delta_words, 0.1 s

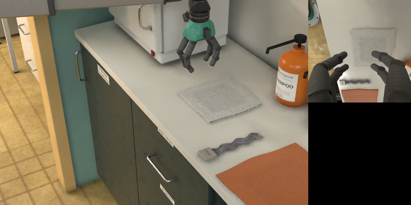R 108 808 1376, 0 100 0, 89 0 46, 58, tips 18 -37 147, 18 37 147, -18 37 147, -18 -37 147. Camera 1855, -2 57 82, 100 4 0

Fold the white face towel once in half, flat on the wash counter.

R down 20 open 1t500500500i500500500m500500500r500500500
